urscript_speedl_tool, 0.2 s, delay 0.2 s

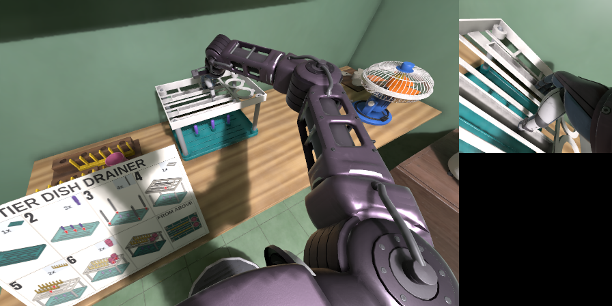R -78 362 580, 1 100 1, -45 -1 89, 67, tips 13 -1 104, 18 78 106, 3 79 105, -10 79 102, -23 75 92. Base. Camera 563, 0 78 62, 100 0 0

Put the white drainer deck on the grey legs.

speedl(in_tool([0.000, 0.000, 0.000, 0.00, 0.00, 0.00]), a=5)
rq_move(21)
set_thumb([0.001, -0.052, -0.003])
set_index([0.000, 0.039, -0.002])
set_middle([0.000, 0.038, 0.000])
set_ring([0.000, 0.030, -0.001])
set_little([0.000, 0.019, -0.006])
set_base([0.000, 0.000, 0.00])
